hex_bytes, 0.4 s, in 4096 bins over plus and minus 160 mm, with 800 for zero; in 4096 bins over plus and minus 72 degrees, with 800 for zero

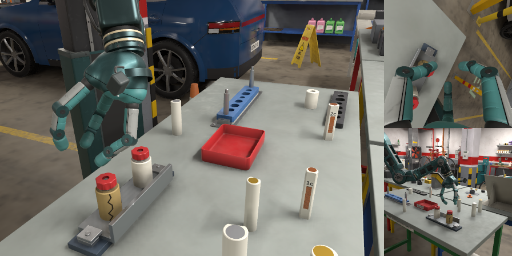R -170 229 434, -49 83 -26, -84 -36 41, 51, tips 0 -34 153, 29 17 152, -29 17 152. Base. Camera 1246, -1 42 91, 100 2 0

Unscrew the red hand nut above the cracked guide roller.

6DE74288485C61DB00A76800800800800800800800800800800800800
